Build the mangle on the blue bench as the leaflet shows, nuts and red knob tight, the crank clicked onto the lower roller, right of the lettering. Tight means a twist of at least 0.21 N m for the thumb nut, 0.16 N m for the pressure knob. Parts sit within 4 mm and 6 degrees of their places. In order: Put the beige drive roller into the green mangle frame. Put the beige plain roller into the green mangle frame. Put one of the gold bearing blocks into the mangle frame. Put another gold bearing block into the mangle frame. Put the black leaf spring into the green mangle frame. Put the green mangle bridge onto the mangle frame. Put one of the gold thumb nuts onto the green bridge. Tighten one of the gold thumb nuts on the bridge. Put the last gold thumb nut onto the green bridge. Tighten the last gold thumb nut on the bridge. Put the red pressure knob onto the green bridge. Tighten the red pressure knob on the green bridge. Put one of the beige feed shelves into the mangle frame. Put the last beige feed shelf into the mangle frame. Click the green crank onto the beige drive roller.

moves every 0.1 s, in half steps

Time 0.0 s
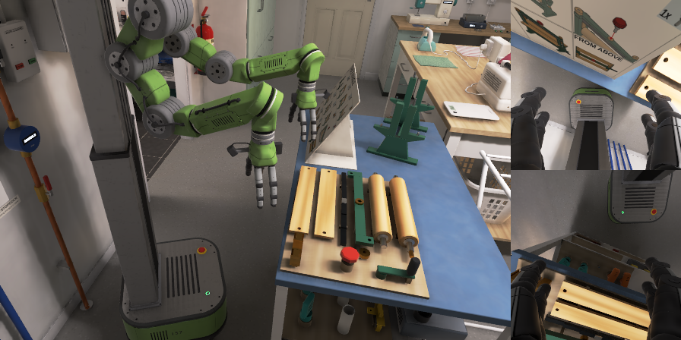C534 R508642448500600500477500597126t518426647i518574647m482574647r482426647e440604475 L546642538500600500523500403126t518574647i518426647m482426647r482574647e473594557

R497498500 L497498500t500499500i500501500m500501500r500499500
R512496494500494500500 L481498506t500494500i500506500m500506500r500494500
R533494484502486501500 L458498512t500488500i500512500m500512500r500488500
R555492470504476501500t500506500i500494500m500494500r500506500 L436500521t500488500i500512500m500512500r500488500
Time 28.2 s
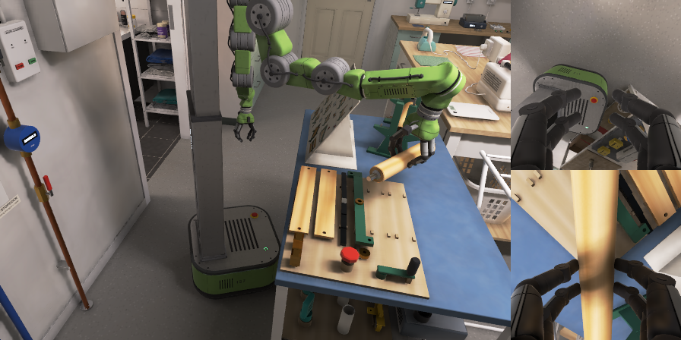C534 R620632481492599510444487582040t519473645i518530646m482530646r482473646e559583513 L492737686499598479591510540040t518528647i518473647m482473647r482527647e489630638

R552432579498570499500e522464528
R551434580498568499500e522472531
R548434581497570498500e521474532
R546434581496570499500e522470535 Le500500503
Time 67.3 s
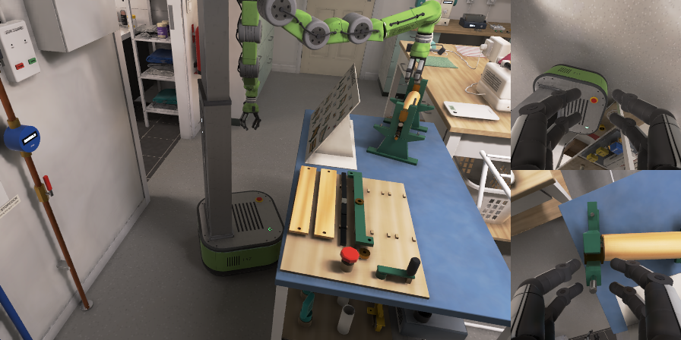C534 R670616613502600498450499413038t518473647i518527646m482526646r482474647e594566595 L499738722499598479591510540040t518528647i518473647m482473647r482527647e496631672

R484434467502524501500
R475450448499538502500
R467468425499554502500
R460482411500566503500
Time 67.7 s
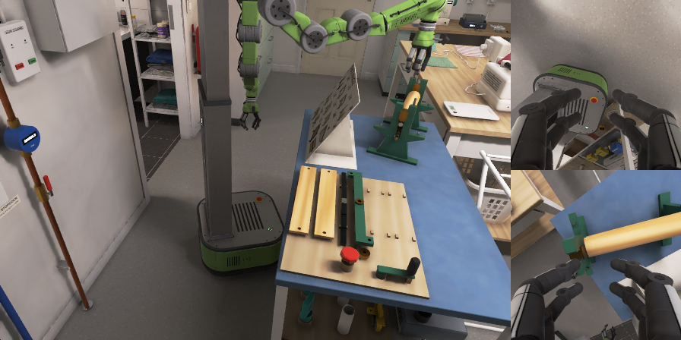C534 R666605604502600498429500429038t518473647i518527646m482526647r482474647e591563590 L499738722499598479591510540040t518528647i518473647m482473647r482527647e496631672

R457494401500574503500e469514451
R457498398499576502500t500499500i500501500m500502500r500498500e466510451
R454500399499578502500e463502452 Le501496506
R453502401500578503500e465506453
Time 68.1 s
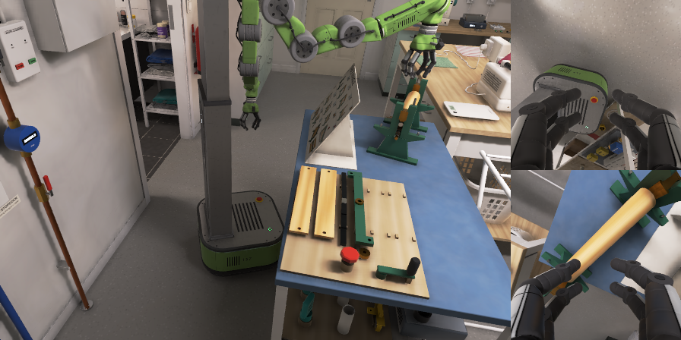C534 R657604583501600498403501476039t518472647i518527646m482528647r482472647e583566580 L499738721499598479591510540040t518528647i518473647m482473647r482527647e496630673

R453502401500578503500e465502453 Le500504500
R454500399500578503500e466502454
R452500398499578502500e468506455
R451502399499578502500e468504458
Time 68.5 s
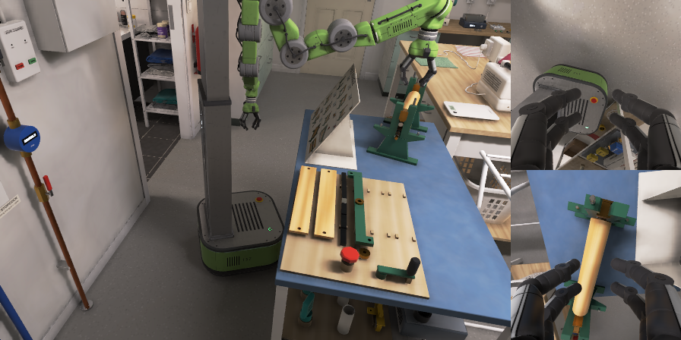C534 R648604563500600499405500531039t518472647i518528646m482528647r482472647e575568570 L499738722499598479591510540040t518528647i518473647m482473647r482527647e496631673

R450502401500578503500e467502460
R449506403500576503500e469500461 Le500500503
R449512405499576502500e470510462
R450520408499574502500e471518465
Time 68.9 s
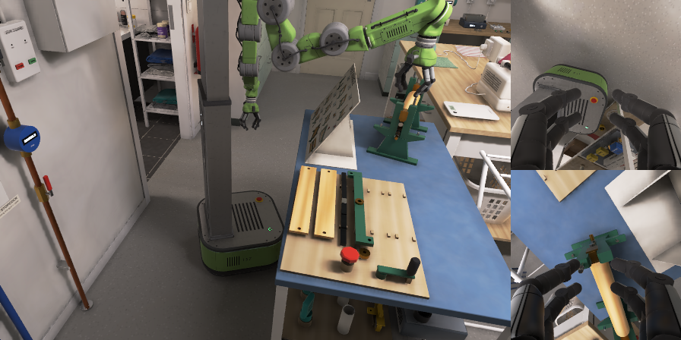C534 R638606542499600500436500577039t518472647i518528646m482528647r482472647e568570562 L499738722499598479591510540040t518528647i518473647m482473647r482527647e496631673

R449528410500572500500e473522466
R449536410500572500500e471524468
R449540413499572502500e473528469 Le500502497
R448540414499570502500e475528470 Le500498500
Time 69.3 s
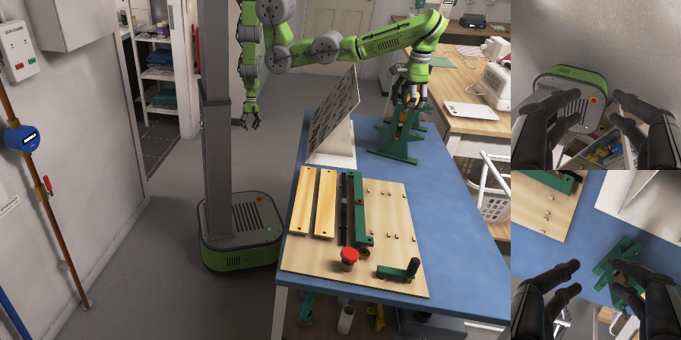C534 R627613523499600500484499599039t518472647i518528646m482528647r482472647e562575555 L499738721499598479591510540040t518528647i518473647m482473647r482527647e496632672

R447540416500570500500e475524470
R446540418498570499500e474518472
R446540418497570500500
R446538418497570500500
